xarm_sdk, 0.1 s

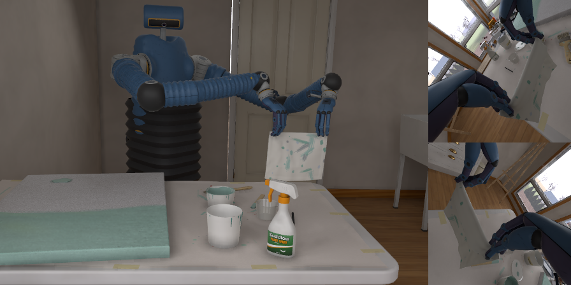R 750 6 263, 1 0 -100, 99 -16 1, 4, tips 15 20 145, 23 39 141, 5 39 141, -10 42 138. L 873 158 262, 1 0 -100, -36 93 0, 4, tips 15 -21 145, 23 -40 142, 6 -40 142, -10 -41 138. Camera 1716 -1379 567, -68 71 -21, 72 69 2
right.set_servo_cartesian([750.3, 5.8, 262.9, 179.6, -0.1, 80.7])
right.set_gripper_position(32)
right.move_thumb(14.7, 20.0, 145.2)
right.move_index(22.5, 39.3, 141.3)
right.move_middle(5.3, 39.5, 141.2)
right.move_ring(-10.3, 42.0, 137.6)
left.set_servo_cartesian([872.9, 157.9, 261.8, -179.8, 0.3, -159.1])
left.set_gripper_position(27)
left.move_thumb(14.7, -21.3, 144.9)
left.move_index(22.7, -40.0, 141.7)
left.move_middle(6.4, -40.0, 141.7)
left.move_ring(-10.2, -41.3, 137.6)

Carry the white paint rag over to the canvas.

right.set_servo_cartesian([749.4, 5.7, 282.1, 179.8, -0.2, 80.7])
right.set_gripper_position(2)
right.move_thumb(15.1, 31.7, 145.7)
right.move_index(20.1, 32.5, 137.8)
right.move_middle(5.9, 36.9, 140.1)
right.move_ring(-10.3, 42.5, 137.6)
left.set_servo_cartesian([872.7, 158.5, 281.8, -179.8, 0.3, -159.1])
left.set_gripper_position(0)
left.move_thumb(15.3, -34.3, 145.0)
left.move_index(19.9, -32.9, 138.6)
left.move_middle(5.9, -37.2, 140.2)
